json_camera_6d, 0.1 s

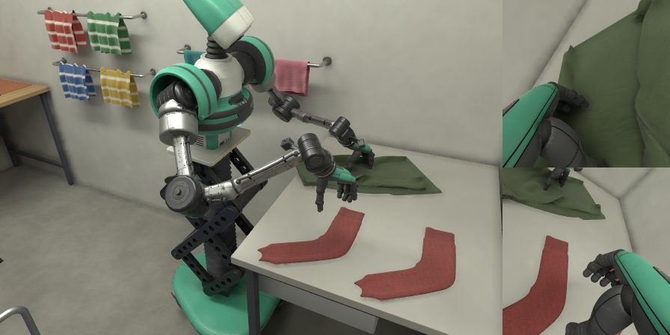R 217 90 1027, 4 87 49, 79 -33 52, 69, tips 15 4 124, 21 89 125, 4 89 125, -13 89 122, -27 90 109. L 427 4 1489, 5 86 51, -90 26 -35, 91, tips 15 6 123, 21 -94 127, 4 -104 125, -13 -104 122, -28 -102 104. Base. Camera 976, -4 -87 -50
{"right": {"position": [0.217, 0.090, 1.027], "rotation": [-0.618, -0.370, 0.694, 0.785, -0.330, 0.524], "gripper": 0.069, "thumb": [0.015, 0.004, 0.124], "index": [0.021, 0.089, 0.125], "middle": [0.004, 0.089, 0.125], "ring": [-0.013, 0.089, 0.122], "little": [-0.027, 0.090, 0.109]}, "left": {"position": [0.427, 0.004, 1.489], "rotation": [0.436, 0.438, -0.786, -0.898, 0.260, -0.353], "gripper": 0.091, "thumb": [0.015, 0.006, 0.123], "index": [0.021, -0.094, 0.127], "middle": [0.004, -0.104, 0.125], "ring": [-0.013, -0.104, 0.122], "little": [-0.028, -0.102, 0.104]}, "base": [0.000, 0.000, 0.000]}

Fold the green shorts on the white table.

{"right": {"position": [0.217, 0.090, 1.027], "rotation": [-0.618, -0.370, 0.694, 0.785, -0.329, 0.524], "gripper": 0.069, "thumb": [0.015, 0.004, 0.124], "index": [0.021, 0.088, 0.125], "middle": [0.004, 0.089, 0.125], "ring": [-0.013, 0.088, 0.122], "little": [-0.027, 0.091, 0.109]}, "left": {"position": [0.429, -0.006, 1.483], "rotation": [0.437, 0.443, -0.783, -0.898, 0.252, -0.360], "gripper": 0.085, "thumb": [0.015, 0.003, 0.125], "index": [0.021, -0.090, 0.128], "middle": [0.004, -0.098, 0.125], "ring": [-0.013, -0.100, 0.122], "little": [-0.028, -0.101, 0.105]}, "base": [0.000, 0.000, 0.000]}
